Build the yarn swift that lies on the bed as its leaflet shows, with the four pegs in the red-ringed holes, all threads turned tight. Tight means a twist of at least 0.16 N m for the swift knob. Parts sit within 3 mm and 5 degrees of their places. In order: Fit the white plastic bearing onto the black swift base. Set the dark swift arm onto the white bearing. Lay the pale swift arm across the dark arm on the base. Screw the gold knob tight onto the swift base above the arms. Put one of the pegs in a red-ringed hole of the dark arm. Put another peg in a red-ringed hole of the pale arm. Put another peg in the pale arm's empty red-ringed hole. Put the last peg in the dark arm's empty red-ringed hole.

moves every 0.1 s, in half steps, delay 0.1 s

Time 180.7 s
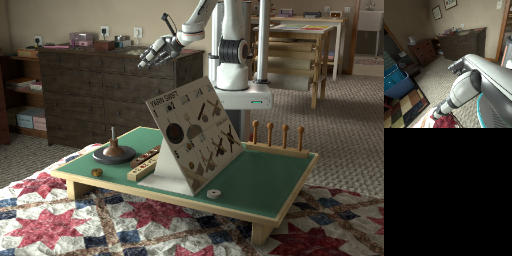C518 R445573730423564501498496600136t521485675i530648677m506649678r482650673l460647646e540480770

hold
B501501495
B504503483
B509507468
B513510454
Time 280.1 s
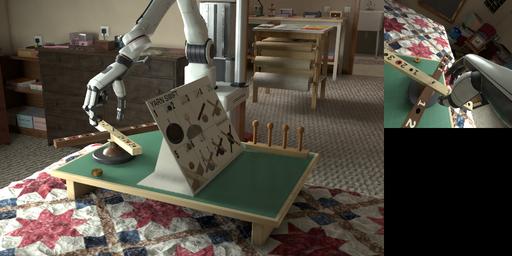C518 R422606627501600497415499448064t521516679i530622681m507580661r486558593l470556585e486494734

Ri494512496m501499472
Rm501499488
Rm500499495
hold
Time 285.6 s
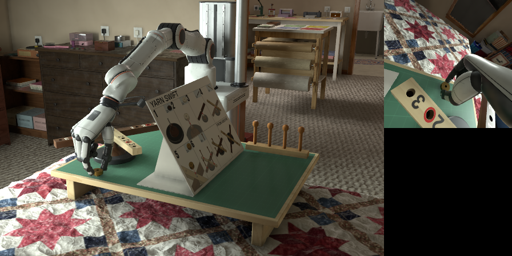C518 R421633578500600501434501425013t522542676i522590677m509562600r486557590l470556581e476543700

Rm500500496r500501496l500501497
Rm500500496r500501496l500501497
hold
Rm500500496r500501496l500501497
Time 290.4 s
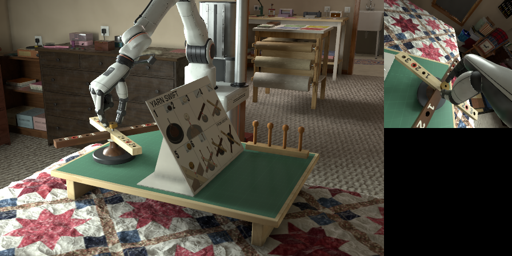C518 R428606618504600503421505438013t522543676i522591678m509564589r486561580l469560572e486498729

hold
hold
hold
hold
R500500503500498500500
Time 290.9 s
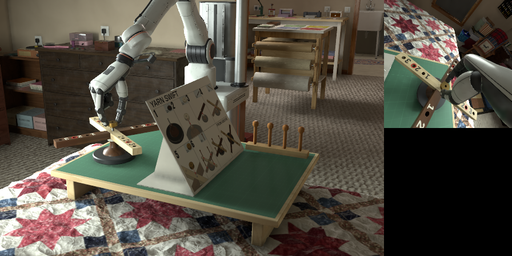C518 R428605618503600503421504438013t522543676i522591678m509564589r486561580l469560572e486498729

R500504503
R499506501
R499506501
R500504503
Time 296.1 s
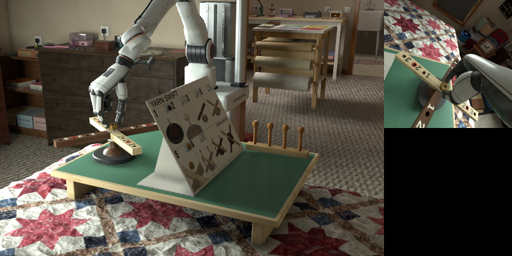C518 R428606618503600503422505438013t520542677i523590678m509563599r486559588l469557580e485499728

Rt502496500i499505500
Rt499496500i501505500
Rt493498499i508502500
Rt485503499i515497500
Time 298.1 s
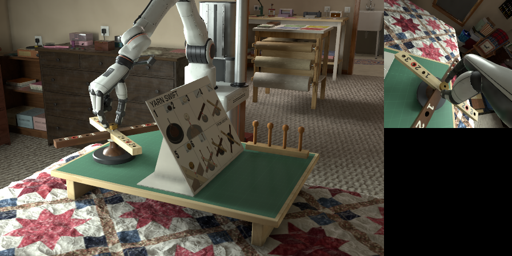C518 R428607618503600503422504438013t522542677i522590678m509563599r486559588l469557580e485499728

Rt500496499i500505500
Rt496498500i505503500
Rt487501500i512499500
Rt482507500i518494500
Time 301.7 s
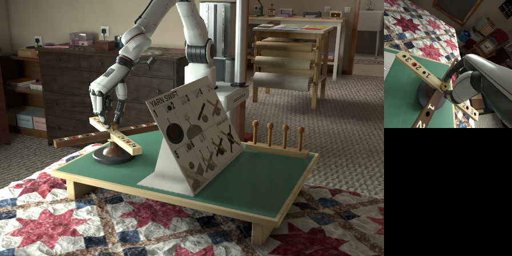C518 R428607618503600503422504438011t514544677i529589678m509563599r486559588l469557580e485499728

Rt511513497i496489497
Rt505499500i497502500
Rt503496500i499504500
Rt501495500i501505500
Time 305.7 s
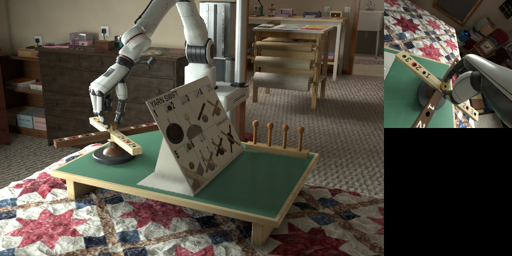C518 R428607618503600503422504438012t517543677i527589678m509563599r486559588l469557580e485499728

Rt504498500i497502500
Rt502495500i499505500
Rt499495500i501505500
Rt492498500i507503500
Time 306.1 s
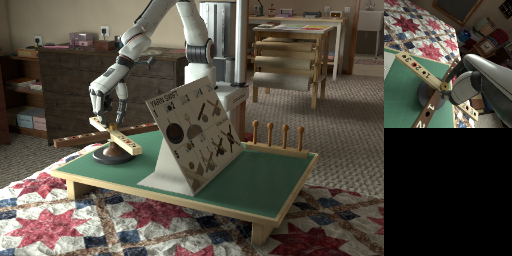C518 R428607618503600503422505438017t523540677i522593678m509563599r486559588l469557580e485499728

Rt484503500i514497500
Rt481508500i518492500
Rt486510500i513491500
Rt496511500i504490499
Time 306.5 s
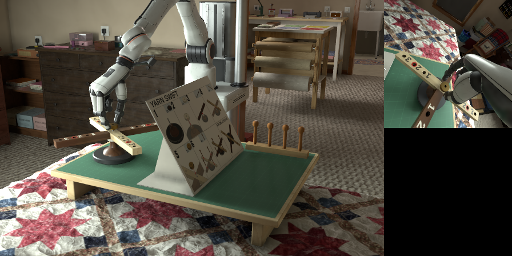C518 R428607618503600503422504438012t505543677i539589678m509563599r486559588l469557580e485499728

Rt505512499i496489497
Rt510513498i493487496
Rt511508499i494491497
Rt512507499i495492497
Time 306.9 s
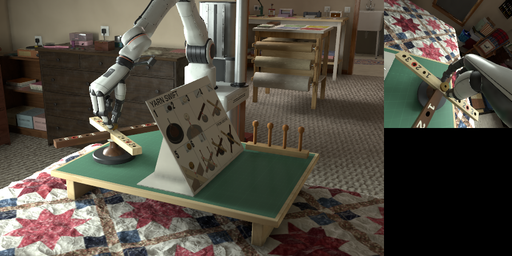C518 R428607618503600503422505438001t503550677i540583677m509563599r486559588l469557580e485499728

Rt512507499i494493497
Rt513507499i493493497
Rt514508498i492493497
Rt516508497i492492496
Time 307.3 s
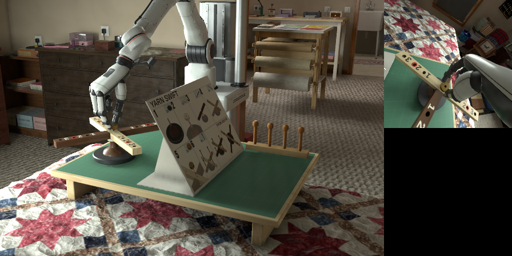C518 R428607618503600503422504438006t507547677i535586678m509563599r486559588l469557580e485499728

Rt516510496i492491496
Rt515511496i493490496
Ri495489497
Rt505499500i496502500
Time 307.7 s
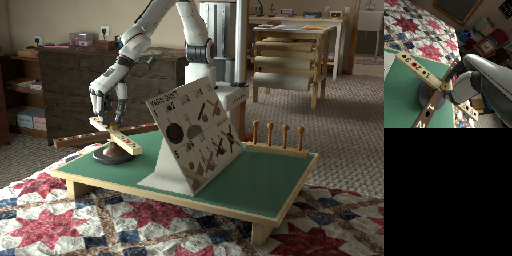C518 R428606618503600503422504438012t519543676i525589677m509563599r486559588l469557580e485499728

Rt502495500i498505500
Rt501494500i500506500
Rt496496500i505504500
Rt487501500i512499500
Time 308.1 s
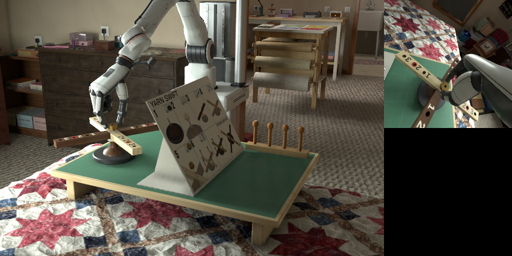C518 R428607618503600503422505438019t523539676i523594678m509563599r486559588l469557580e485499728

Rt481507500i517494500
Rt483510500i516491500
Rt492510500i508491500
Rt502511500i499489499
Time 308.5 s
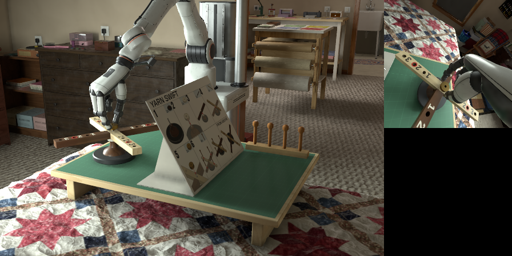C518 R428607618503600503422504438009t502545676i542588678m509563599r486559588l469557580e485499728

Rt508512499i493487497
Rt511509500
Rt511508499i495492497
Rt511507499i494493497
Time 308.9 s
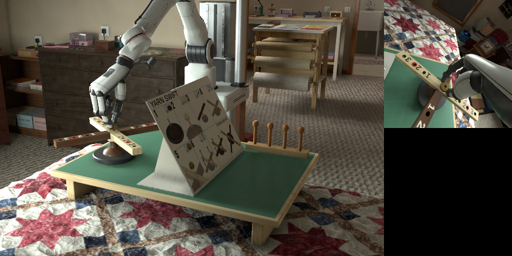C518 R428607618503600503422504438002t504550677i540582678m509563599r486559588l469557580e485499728

Rt512507498i493493496
Rt514507498i492493496
Rt515508497i491493496
Rt516509497i492492497
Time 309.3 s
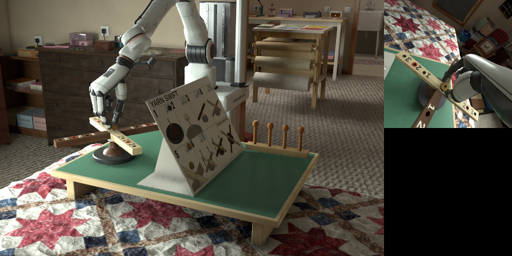C518 R428607618503600503422505438007t508546677i534586678m509563599r486559588l469557580e485499728

Rt515511497i492491497
Rt513512497
Rt506499500i495501500
Rt504497500i498504500
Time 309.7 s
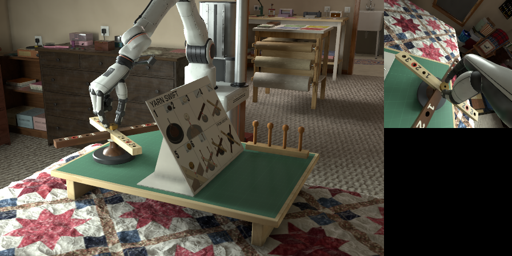C518 R428606618503600503422504437011t520544677i524589678m509563599r486559588l469557580e485499728

Rt502494500i498506500
Rt499496500i502505500
Rt491499500i509501500
R500498503t483505500i516496500
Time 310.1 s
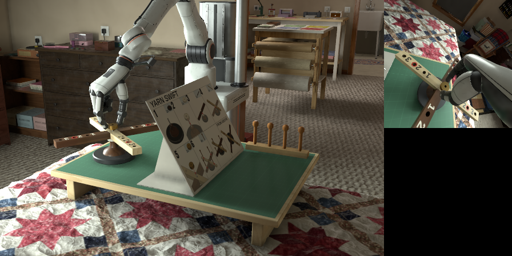C518 R428607618503600503422505438020t521538677i524595678m509563599r486559588l469557580e485499728

Rt481509500i517491500
Rt487510500i511491500
Rt498511499i502490499
Rt507512499i496488498
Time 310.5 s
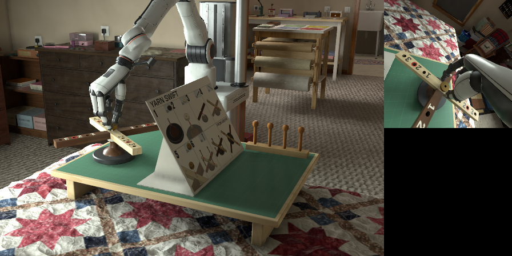C518 R428607618503600503422504438006t501547677i542586678m509563599r486559588l469557580e485499728

Rt510512498i493487496
Rt511507499i494491497
Rt511507499i494492497
Rt513506499i494493497
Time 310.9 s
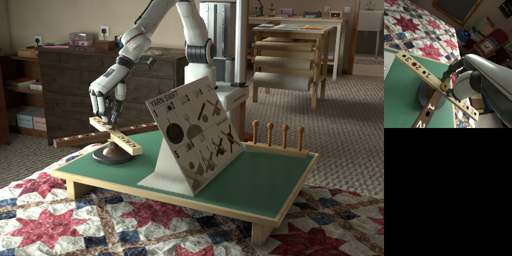C518 R428607618503600503422504438001t504550676i539583678m509563599r486559588l469557580e485499728

Rt514507498i493493496
Rt515507498i492493496
Rt515509497i491492496
Rt515510497i492491496
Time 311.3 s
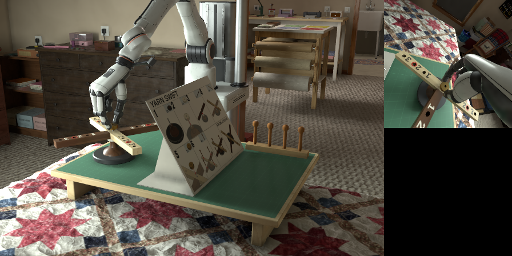C518 R428607618503600503422505438009t510545677i533588678m509563599r486559588l469557580e485499728

Rt514512497i493489497
Ri496488497
Rt505500500i496501500
Rt503497499i499504499
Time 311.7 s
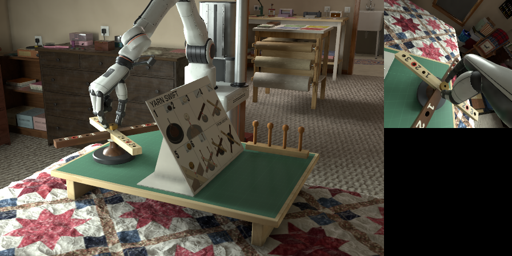C518 R428607619503600503422505438014t521542677i523591678m509563599r486559588l469557580e485499728

Rt501496499
Rt495498500i506502500
Rt486502500i513498500
Rt481508500i518493500
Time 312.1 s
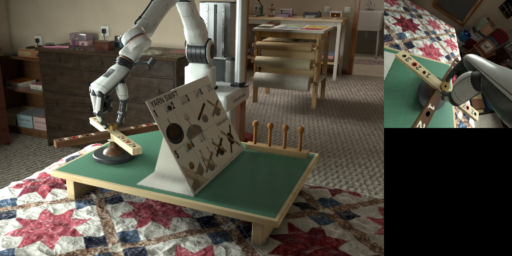C518 R428607618503600503422504438019t519538677i526594678m509563599r486559588l469557580e485499728

Rt484510500i515491500
Rt494510500i507491500
Rt504511499i498489498
Rt509513499i493487497
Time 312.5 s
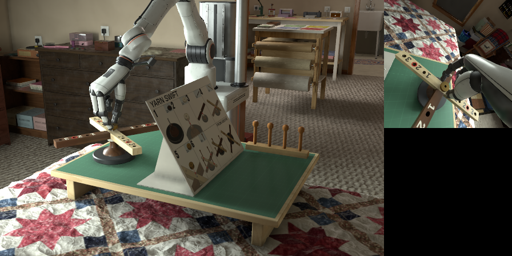C518 R428607618503600503422504438004t502549677i543584678m509563599r486559588l469557580e485499728

Rt511509499i493491497
Rt511507499
Rt512507499i494493497
Rt512508498i493493497
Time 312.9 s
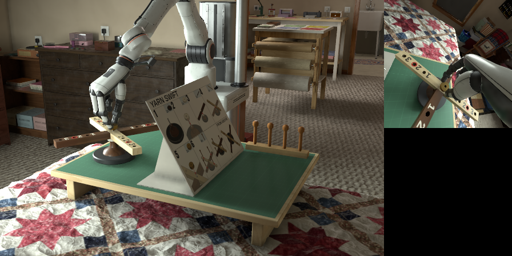C518 R428607618503600503422504438004t506548677i539584678m509563599r486559588l469557580e485499728

Rt513508497i492493496
Rt514509497i492492496
Rt513510496i492491496
Rt513512497i493490497
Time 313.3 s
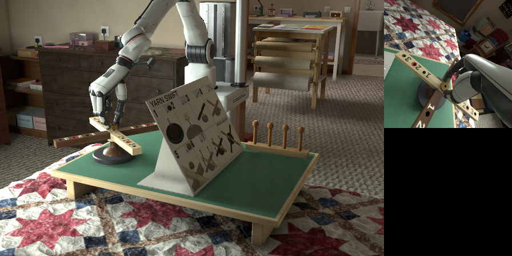C518 R428607618503600503422505438011t514544677i530588678m509563599r486559588l469557580e485499728

Ri495489497
Rt505500500i496501500
Rt502497500i498504500
Rt501495500i499505500
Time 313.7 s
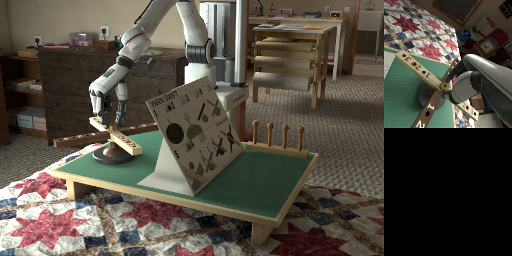C518 R428607618503600503422504438014t521542677i523591678m509563599r486559588l469557580e485499728

Rt497497500i503504500
Rt490500499i511500500
Rt483506500i517495500
Rt482509500i517491500
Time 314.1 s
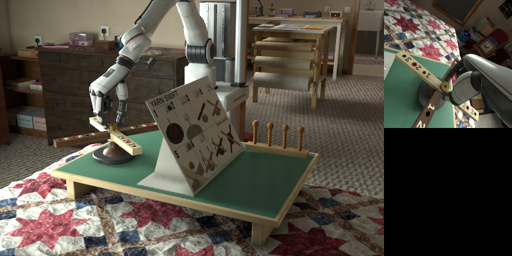C518 R428607618503600503422504438018t515539677i530594678m509563599r486559588l469557580e485499728

Rt489510500i509491500
Rt500511499i501490498
Rt508513498i494488497
Rt510512498i493488496
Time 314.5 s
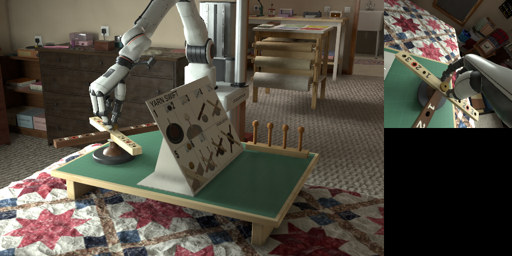C518 R428607618503600503422504438001t503550677i541582677m509563599r486559588l469557580e485499728

Rt510507500i494492498
Rt511506500i495493498
Rt512506499i494494497
Rt514506498i493494497
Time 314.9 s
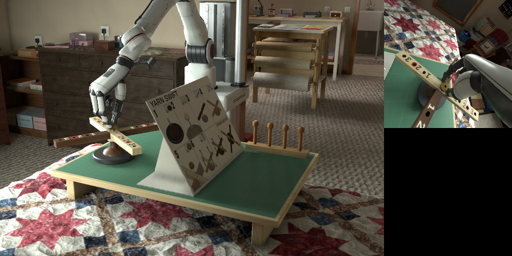C518 R428607618503600503422504438002t505550677i538583678m509563599r486559588l469557580e485499728

Rt515507497i492493496
Rt515508497i492492497
Rt514510497i492491497
Rt512512497i493490497
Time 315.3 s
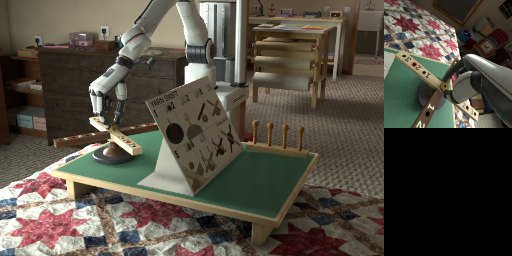C518 R428607618503600503422504438011t515544677i529588678m509563599r486559588l469557580e485499728

Rt511513496
Rt504498499i497503499
Rt502495500i499505500
Rt499495500i502505500
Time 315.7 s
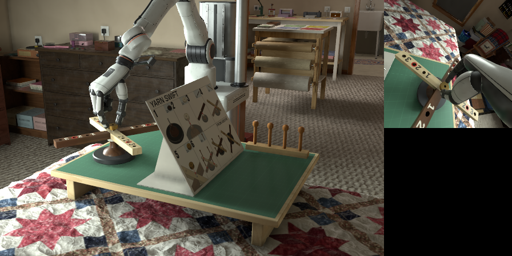C518 R428607618503600503422505438014t522542676i522591678m509563599r486559588l469557580e485499728

Rt492498500i508502500
Rt485503500i515497500
Rt481508500i517493500
Rt486510500i513491500
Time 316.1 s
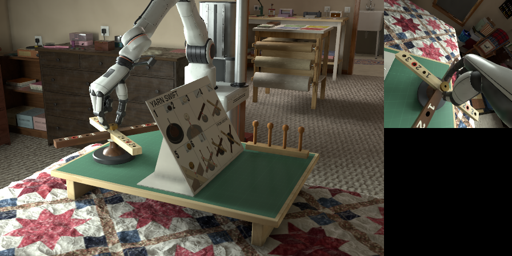C518 R428607618503600503422505438017t511540677i534593678m509563599r486559588l469557580e485499728

Rt495511500i504491499
Rt505512499i496489498
Rt510512499i493487497
Rt511508499i494491497
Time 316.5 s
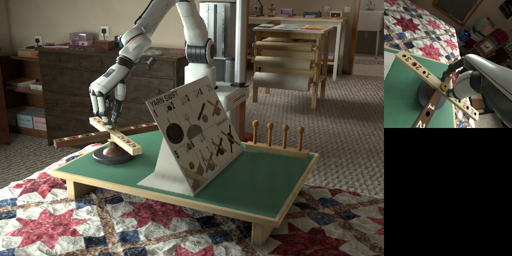C518 R428607618503600503422504438001t503550677i540583677m509563599r486559588l469557580e485499728

Rt511507499i495492497
Rt512507499i494493497
Rt513507498i493493497
Rt514507498i492493497
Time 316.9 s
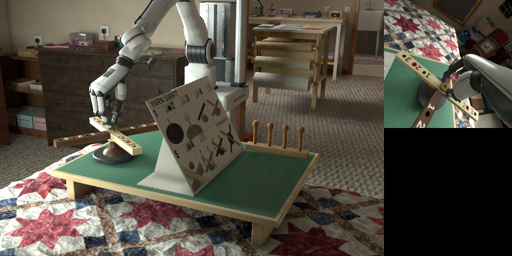C518 R428607618503600503422504438004t506549677i537584678m509563599r486559588l469557580e485499728

Rt515508497i491492496
Rt515509497i492491496
Rt514511497i493490496
Rt511511497i495490497
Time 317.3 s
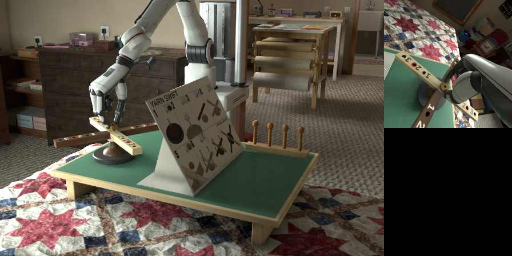C518 R428606618503600503422504437009t516545676i527588678m509563599r486559588l469557580e485499728

Rt505497500i496504500
Rt501490501i498510501
Rt500487502i499512502
Rt495488502i504507501
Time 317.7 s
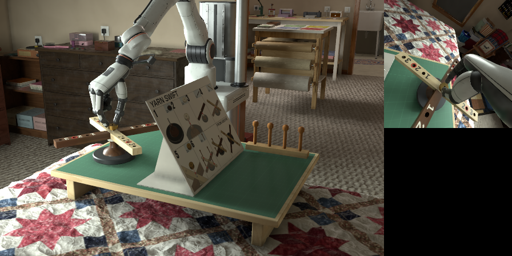C518 R427606618503600503422504437007t523549675i522591677m509564599r486559588l469557580e485499728

Rt487493502i512500500
Rt481504500i517494500
Rt482509500i516491500
Rt492510500i508491500
